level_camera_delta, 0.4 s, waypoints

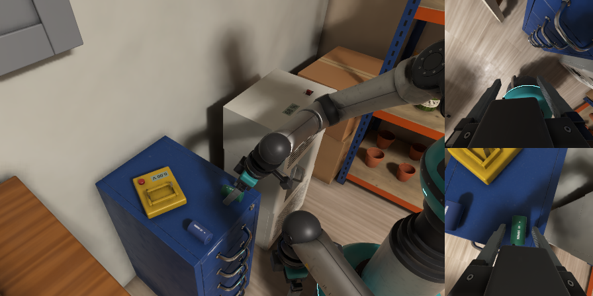R 27 662 521, -38 91 19, 45 0 89, 58. L 140 708 292, 0 100 0, -10 0 100, 80. Camera 1303, 0 69 73, 100 0 0

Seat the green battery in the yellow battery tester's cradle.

R500500500500500500446 L500500500
